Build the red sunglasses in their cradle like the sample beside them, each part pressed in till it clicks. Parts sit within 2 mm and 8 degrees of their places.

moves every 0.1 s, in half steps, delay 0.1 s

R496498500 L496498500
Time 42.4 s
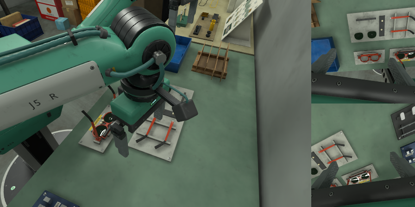C546 R500584306500600501441500419110e417544265 L526562396499600500441500419110e479548465

B495499500
B483495500
B469491500
B463489500
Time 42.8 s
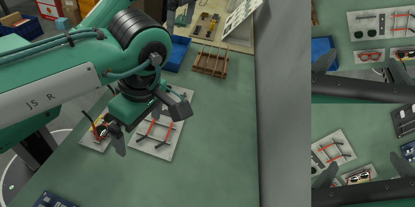C546 R496585307499600501441500419110e414544266 L523563397499600501441500419110e477548466

L490492501 B469491500
B484495500
hold
hold
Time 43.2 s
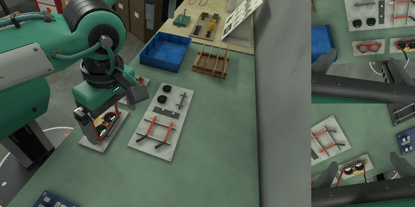C546 R484584312500600500441500419110e402544270 L510561401500600500441500419110e465548470

hold
hold
hold
hold
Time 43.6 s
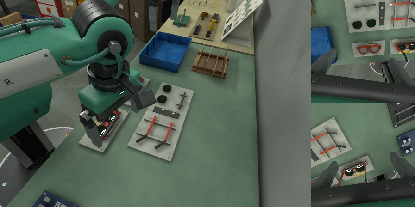C546 R485584311500600501441500419110e403544270 L512562401499600500441500419110e465548470

hold
hold
hold
hold
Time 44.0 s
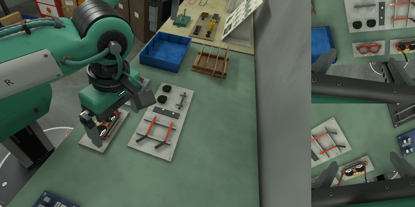C546 R485585311500600501441500419110e403544270 L512562401499600500441500419110e465548470

R477498484 L502528502500492500460e515528507
R456498468 L508560505500484500460e531558517
R443498455 L513588507500476500465e538582523
R437498455 L513598509500472500500e536592525
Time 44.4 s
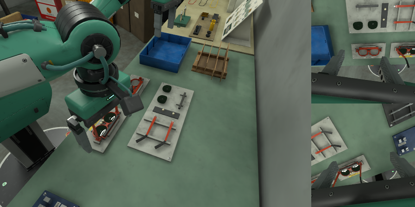C546 R480584307500600500441500419110e399544265 L513570401499600500448500415068e468554472

R436498453 L515606511500470500500e528592524
R436498453 L515606511500470498500e520586524
R436498451 L515604511500472498500
R438498453 L515604511500472500500
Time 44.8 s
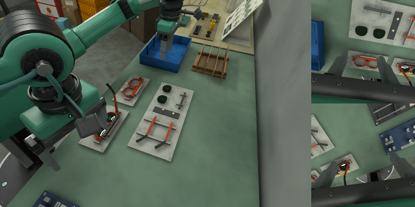C546 R467585297500600501441501419110e388542253 L517593404500600501467500405063e474572477

R443498459 L513604509500472500500
R455498466 L511602509500474500500
R473498482 L507594507498482500500
Re494496500 L506584504498490500500
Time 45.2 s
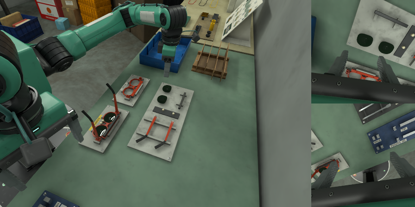C546 R456585289500600501441501419110e377543243 L520615406500600501486501401063e473584482

R496498500 L502568502500496498500
L500552500
R496500498 L496528498
hold
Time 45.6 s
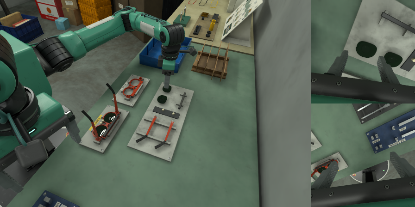C546 R456584289500600501441500419110e376542243 L521629406500600500489500401063e472590484

L498498500
hold
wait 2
R496496500 L496494500
R494496500
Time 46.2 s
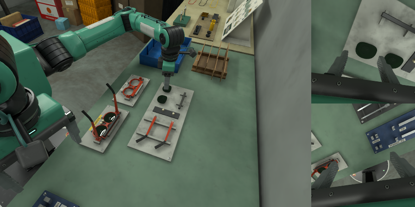C546 R456585289500600501441500419110e376542243 L521629406500600500489500401063e472591484

hold
hold
hold
L500514494500498500500
L503528490500498500496
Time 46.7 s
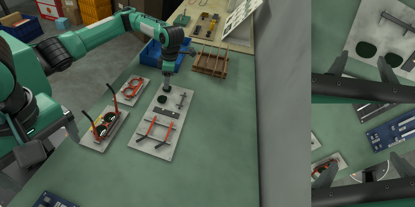C546 R456584289500600501441500419110e376542243 L521629406500600500489500401063e472591484

L503532492
L500526496
L498514498
L498504500
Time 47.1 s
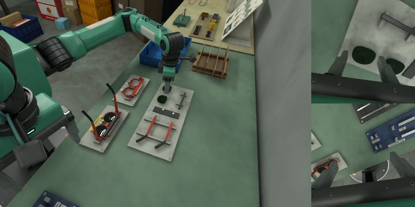C546 R456584289500600501441500419110e376542243 L522635405500600500490500401063e473591484

hold
L498498500500500500489
hold
L496492500
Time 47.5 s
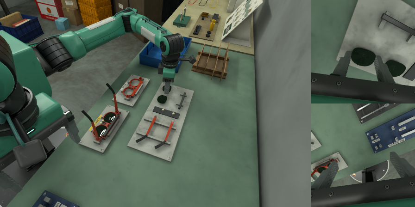C546 R456584289500600501441500419110e376542243 L522636405500600500490500401049e473591484

L494466502
L484442503
L449446510500502500500
L412468519500506500500
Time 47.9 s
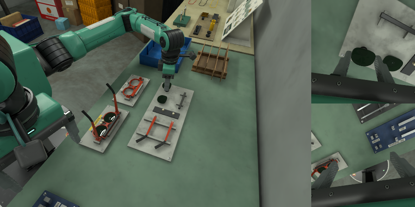C546 R456584289500600501441500419110e376542243 L520630405500600500490500401049e473591484

L392486525500506500500
L386494525500506500500
L388500525
L396504524500504502500
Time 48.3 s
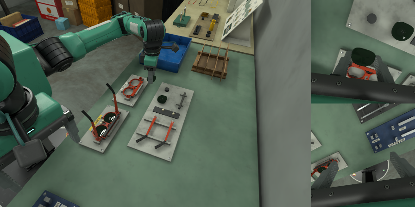C546 R456584289500600501441500419110e376542243 L500626410501600500486500401049e465600491

L426518516500504502500
L459528507
L484522501e494516502
L494508500
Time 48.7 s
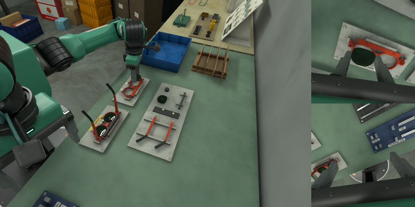C546 R456584289500600501441500419110e376542243 L485629413501600500484500401049e459609495

hold
hold
L496508500500504500500
L496518500500506500500
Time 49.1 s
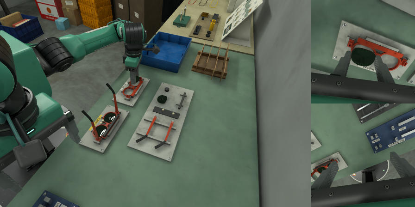C546 R456584289500600501441500419110e376542243 L485631413500600500483500401049e458610495

L496518500
L496512500
L498506500
L498502500500500500507
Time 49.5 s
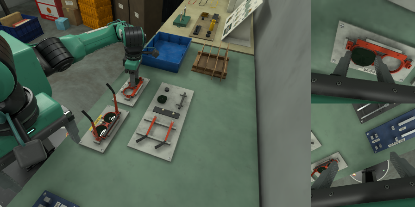C546 R456584289500600501441500419110e376542243 L484634413500600500481500402049e457612496

L498498500
hold
hold
L498498500500500500494
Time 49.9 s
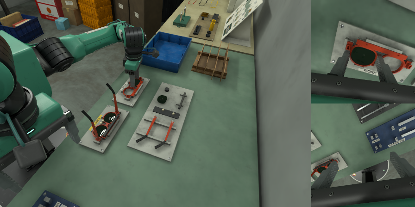C546 R456584289500600501441500419110e376542243 L484635413500600500481500402056e457612496

L498494500
L496492500500500498460
L496494500500500498460
L498496500500500500471
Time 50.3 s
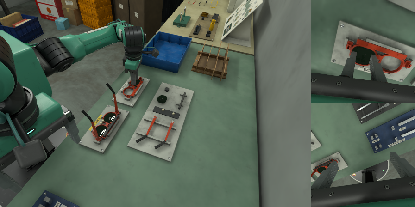C546 R456584289500600501441500419110e376542243 L484634413500600500481500402018e457612496

hold
hold
hold
L498500500
L498508500
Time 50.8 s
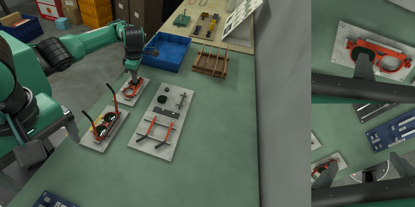C546 R456584289500600501441500419110e376542243 L484634413500600500481500402000e457612496

L496516500
L496520500
L496526500
L496528500
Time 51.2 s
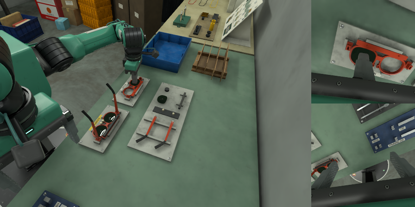C546 R455584289500600501441500419110e376542243 L484635413501600500481500402000e457612496

hold
hold
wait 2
L496502500
L500478496500502502540
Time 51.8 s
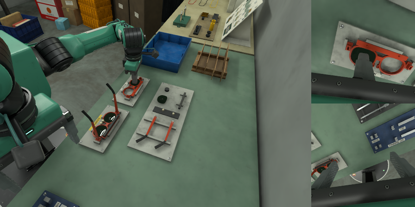C546 R455584289500600501441500419110e376543243 L484635413501600500481500402000e457612496

L520458482500508500540
L539448463500514500540
L559462447500518500530
L569482439500520498500
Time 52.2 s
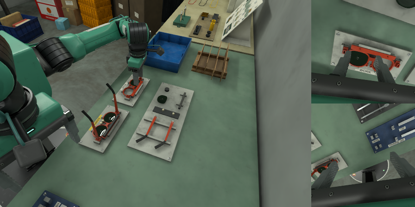C546 R456584289500600501441500419110e376542243 L490628408499600500474500403061e462604493

L573494438500522498500
L573494438500522498500
L571494438500522498500e549440440
L567496441500522498500e543446441
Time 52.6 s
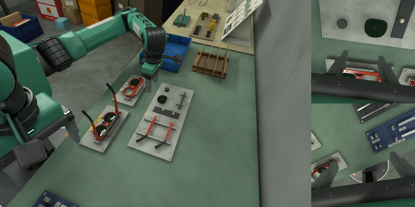C546 R456584289500600501441500419110e376542243 L506626395500600501460500409062e474590482

L550508458498516498500e527466460
L528520476498508498500e516488477
L511516493
L500506498
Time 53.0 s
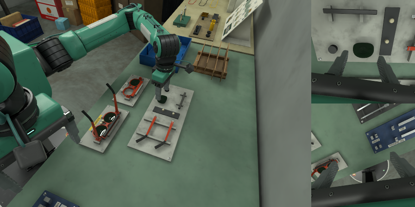C546 R456584289500600501441500419110e376542243 L515629387500600500451500413062e480583474

L498500500500500500500
hold
hold
L498512500
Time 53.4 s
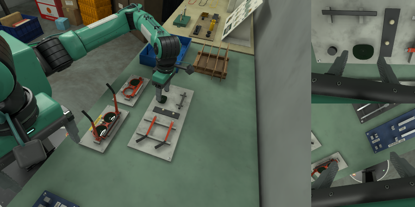C546 R456584289500600501441500419110e376542243 L516630387500600500451500413062e481583473

L498526500500502500496
L498532500
L498526498
hold
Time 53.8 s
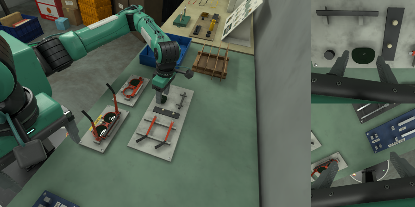C546 R456584289500600501441500419110e376542243 L516635387500600500450500413058e481584474

L498502500
hold
L498498500500500500490
hold
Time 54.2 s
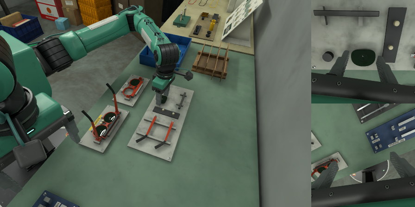C546 R456584289500600501441500419110e376542243 L516636387500600500450500413057e481585474

hold
hold
L496484500
L496462500
L478448504
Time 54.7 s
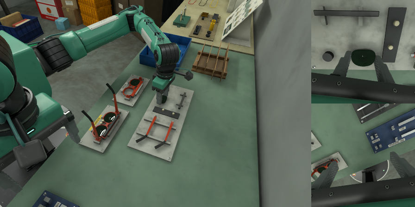C546 R456584289500600501441500419110e376542243 L516635387500600500450500413049e481585473

L449450514
L424466522
L412484525
L406496526
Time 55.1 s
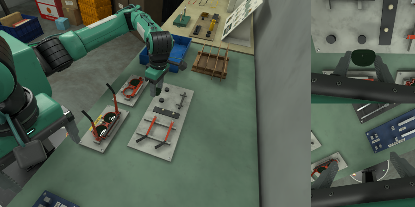C546 R456584289500600501441500419110e376542243 L507626389500600500450500413049e478585477

L404500526500502500500
L406502524
L410504523
L428512518
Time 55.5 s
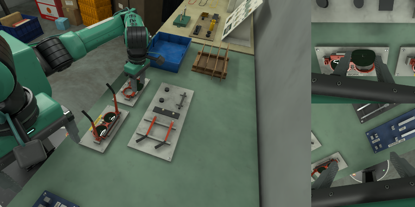C546 R456584289500600501441500419110e376542243 L488626395501600500449500414049e472592484

L461522511
L484524503
hold
L496502500
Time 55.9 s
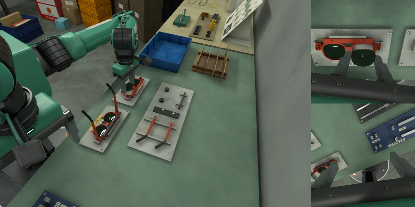C546 R456584289500600501441500419110e376542243 L478630398500600500449500414049e469596488

hold
hold
L500508500
L502518500
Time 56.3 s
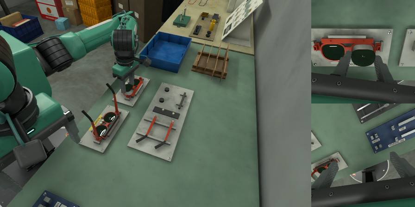C546 R456584289500600501441500419110e376542243 L478630398500600500449500414049e469596488

L502520500
L500514500
hold
L498500500500500500507
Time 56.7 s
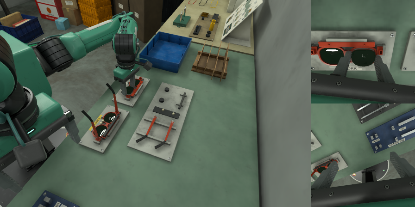C546 R456584289500600501441500419110e376542243 L479634398500600500449500414049e468597488

hold
hold
hold
L498496500500500500494
L498494500
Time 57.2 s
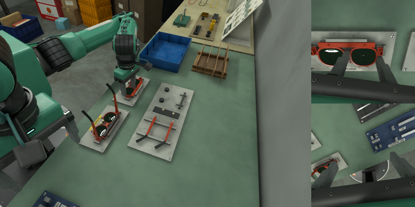C546 R456584289500600501441500419110e376542243 L479635398500600500449500414056e468597488

L498492500
hold
hold
L496498500500500498460
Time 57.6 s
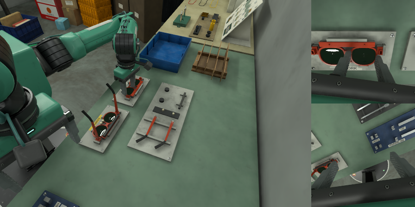C546 R456584289500600501441500419110e376542243 L479634398500600500449500414050e468597488

L496498500500500498460
L498498500500500500471
hold
L498500500
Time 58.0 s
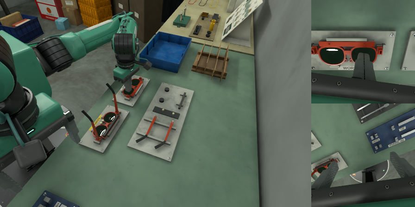C546 R456584289500600501441500419110e376542243 L479634398500600500449500414000e468597488

L496508500
L496516500
L498520500
L498526500
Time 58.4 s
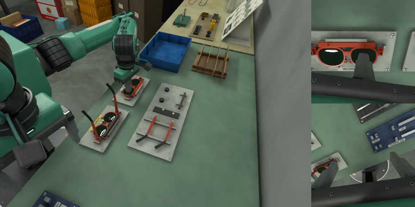C546 R456584289500600501441500419110e376542243 L479635398500600500449500414000e468598488

L498528500
hold
hold
hold
hold
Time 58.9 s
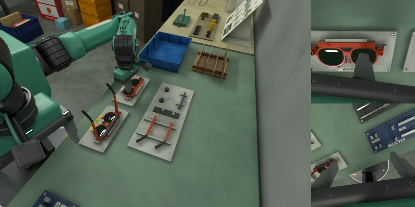C546 R455584289500600501441500419110e376542243 L479635398501600500449501414000e468598488

L500498498
L502472498500502500526
L518456495500514500500
L533452493500526500500e513472485
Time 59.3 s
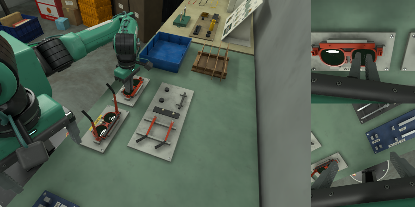C546 R456585289499600501441500419110e376543243 L480632397500600500448500415021e469597488

L547470490500534500500e513468485
L551486488500536498500
L553496490500538498500
L551498490500538500500
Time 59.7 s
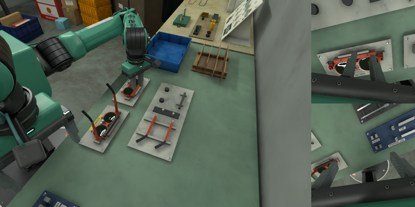C546 R456584289500600501441500419110e376542243 L490627395500600500429500430026e472592485

L551496488500536500500
L551496488500536498500
L551496488500536498500
L551496490500536498500
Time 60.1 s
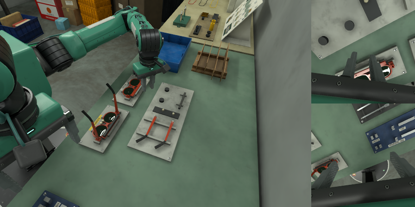C546 R456584289500600501441500419110e376542243 L501627393500600500413500452026e475589481

L553496490500538498500
L553496490500538498500
L551496488500536500500
L551496488500536500500e516478475
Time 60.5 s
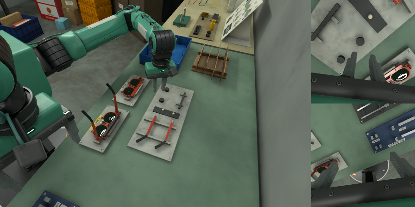C546 R456584289500600501441500419110e376542243 L513627391500600500403500477026e478586477

L551496488500536498500
L551496490500536498500
L551496490500538498500
L551496490500538500500
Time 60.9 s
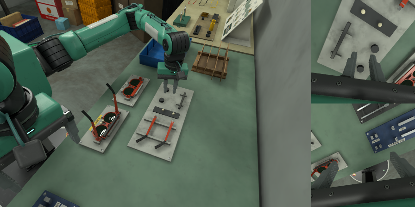C546 R456584289500600501441500419110e376542243 L524627389500600500400500503026e481582472

L551496488500536500500
L549498488500534498500
L537510491500526498500
L520520496500516498500
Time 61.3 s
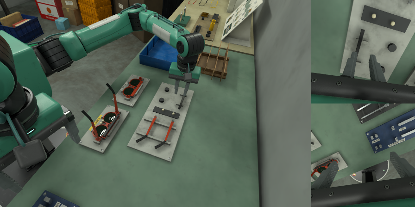C546 R456584289500600501441500419110e376542243 L535627386500600500404500529026e485580466

L508516499500508498500
hold
L498498500
hold
L498500500
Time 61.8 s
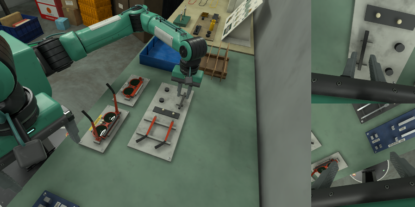C546 R456584289500600501441500419110e376542243 L537630386500600500406500534026e486581464

L500512500500502500500e502496494
L500526500500504500496
L500528500
L498524500
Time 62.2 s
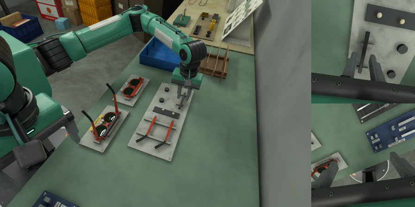C546 R456584289500600501441500419110e376542243 L538634386500600500406500535022e486581464

L498512500
hold
hold
L498498500500500500478
